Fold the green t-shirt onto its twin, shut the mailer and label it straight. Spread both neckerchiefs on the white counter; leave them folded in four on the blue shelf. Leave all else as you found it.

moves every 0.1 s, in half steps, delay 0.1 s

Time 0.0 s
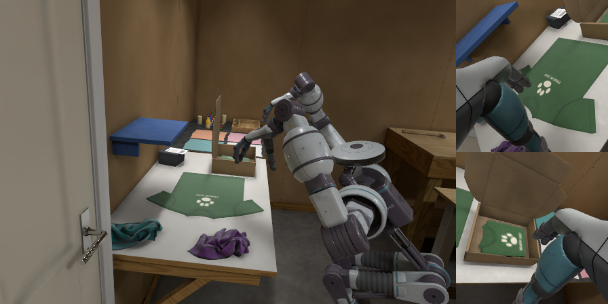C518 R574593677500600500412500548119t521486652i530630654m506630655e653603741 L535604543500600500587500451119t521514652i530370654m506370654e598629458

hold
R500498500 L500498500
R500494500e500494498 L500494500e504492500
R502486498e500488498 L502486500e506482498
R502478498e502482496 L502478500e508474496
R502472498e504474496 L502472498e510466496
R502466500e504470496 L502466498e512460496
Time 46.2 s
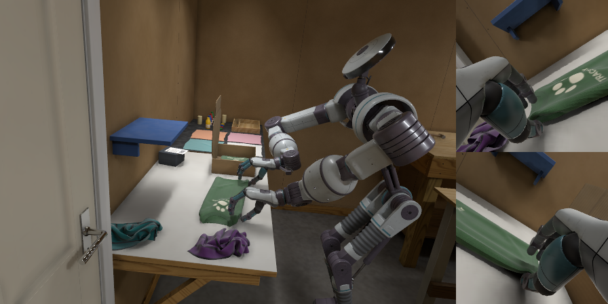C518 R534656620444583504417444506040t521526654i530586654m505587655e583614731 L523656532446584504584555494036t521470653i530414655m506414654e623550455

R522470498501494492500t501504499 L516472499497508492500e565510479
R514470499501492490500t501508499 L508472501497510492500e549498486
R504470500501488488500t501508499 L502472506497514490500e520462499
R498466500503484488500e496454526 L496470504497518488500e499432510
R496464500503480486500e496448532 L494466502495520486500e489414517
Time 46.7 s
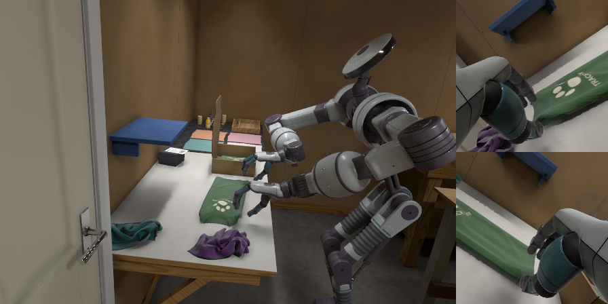C518 R540649619451587502413451501042t521525653i530588654m505588655e583610734 L528648532451587506586549487039t521472653i530412655m506412655e636548451

R496456498503476484500e499440536 L492458503493524484500e484400525
R496452496505472480500e501436538 L492454505493526480500e481390536
R494448494505470480500e501430536 L486448507493528480500e477390542
R493450490502470478500e500430532 L483452509493528480500e473402544
R489452489502470478500 L479456510492528478500
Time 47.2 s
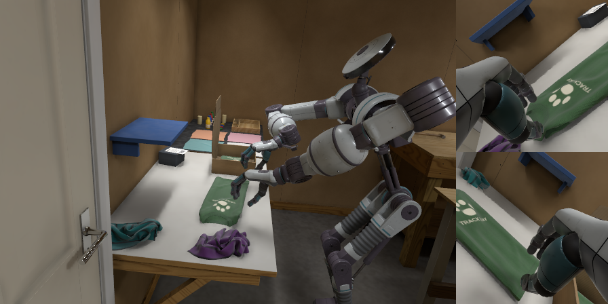C518 R539638618465593497409465479041t521527653i530588654m505588655e582595742 L526637533466593510587535465040t521472653i530412655m506412655e632523458

R487452489505470480500 L473456512493528480500
R487458489503472480500 L471460512493528482500
R487464487503476482500 L471466512495524484500
R487472489501480486500e496458504 L473474510497518486500
R489480493501486490500 L478482508497512490500
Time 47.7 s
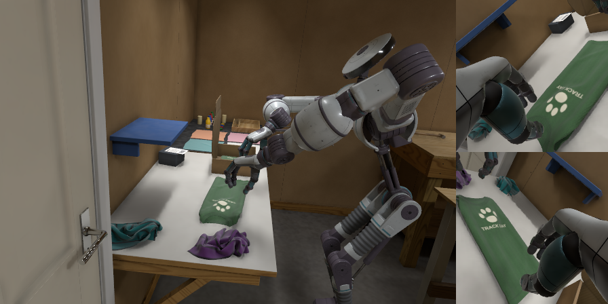C518 R537627615483598494412482455041t521527653i530588654m505588655e581579746 L521627536484598509580518442040t521472653i530412655m506412655e623506470

R494490496500492494500 L488490505498506494500
hold
hold
hold
R500500496500496500500t500498500i500503500m500503500 L494502502500506500500t500501500i500499500m500499500
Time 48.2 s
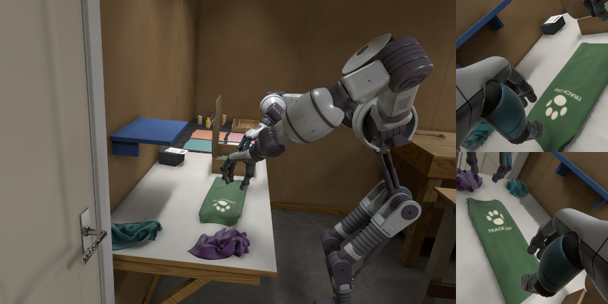C518 R536624614488599493415486449041t521527653i530588654m505588655e581575746 L518624537489599508577513438040t521472653i530412655m506412655e620503474

R497500492502492500500t500494500i500506500m500506500 L488502507500512500500t500505500i500496500m500496500
R497502486502486498500t500491500i500509500m500509500 L481502509498516498500t500508500i500492500m500492500
R497504480502482498500i500507500 L477502514496520498500t500509500i500491500m500491500
R496504476504476498500 L472504522496524498500m500494500
R494506472504474496500 L470508528496528498500
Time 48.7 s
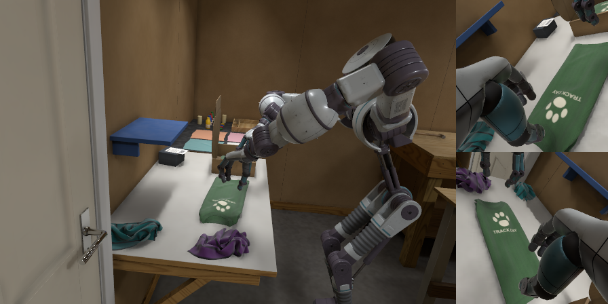C518 R536625611490599493420488441057t521519653i530596654m505597655e580574745 L515624539491599508570512429054t521479653i530404655m506404655e616506474

R492508467504472496500e482484479 L468510530496532498500
R489512465504470496500 L470512532496534498500e451540510
R489514461504468496500 L471512536496534496500e447538516
R489518461504468496500 L473514540496534496500e442532524
R489518459504470496500 L473516542496534498500
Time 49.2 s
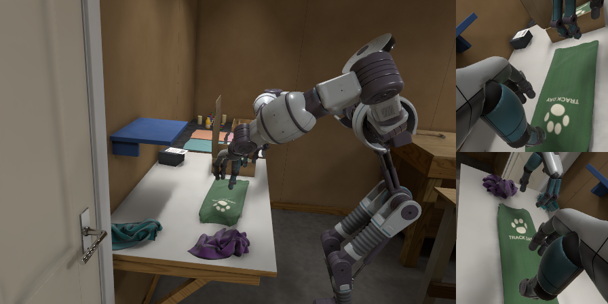C518 R534627603495600496438494422059t521518653i530598654m505598655e574571739 L507627548495600506546507412060t521482653i530402655m506402655e603514477

R489518459504470496500 L475520544496534498500
R489524457504470496500 L479524546494534498500
R487526455504470496500 L479524548494534498500
R487530453502474496500 L482526549496532498500
R486534451502476498500e476516448 L484532549498530498500
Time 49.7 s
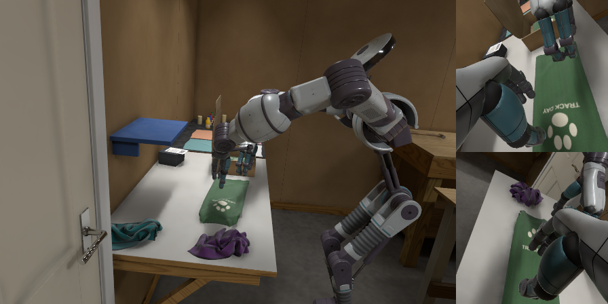C518 R531633591499600500462499408059t521518653i530598654m505598655e568571727 L501632559498600501516502401060t521482653i530402655m506402655e587520487

R486542451500480500500e478522447 L488542551498528498500
R484548451500482500500e482532449 L490552551500526500500
R487552455498486500500e484534449 L492556549500520500500
R487546461498488502500 L493552543500516500500
R490536471500490502500 L496542534500514500500
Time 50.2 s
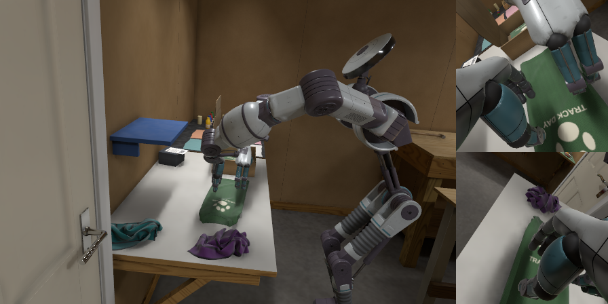C518 R527645579501600500479500402059t521518653i530598654m505598655e562578713 L498644573500600500492500400060t521482653i530402655m506402655e573529499

R492528478500494500500 L498530526500510502500
R497514488 L499514514
R500504496
L502500500
hold
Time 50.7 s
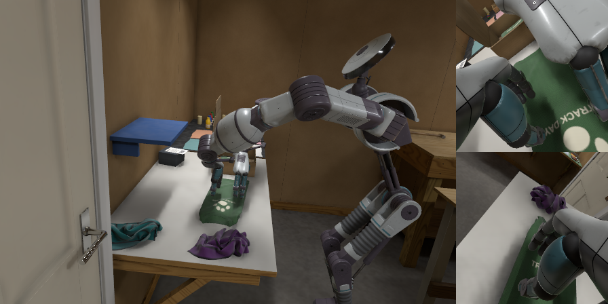C518 R526651574500600500484500401059t521518653i530598654m505598655e561582707 L497650578500600500485500401060t521482653i530402655m506402655e568534504

R500502500 L500502500
R500512500 L500512500
R500522500 L500522500
R500528500 L500526500
R500526500 L498524500
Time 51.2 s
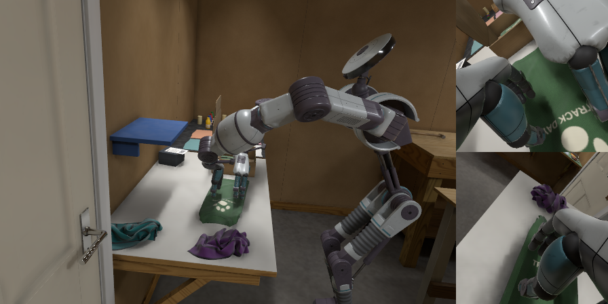C518 R526653574500600500484500401059t521518653i530598654m505598655e561583707 L498653578500600500485500401060t521482653i530402655m506402655e567535504

R502524500 L500526500
R502524500 L502526500500502500500
R500520500 L500518500
R500512500 L500512500500500500500
R500508500 L500510500
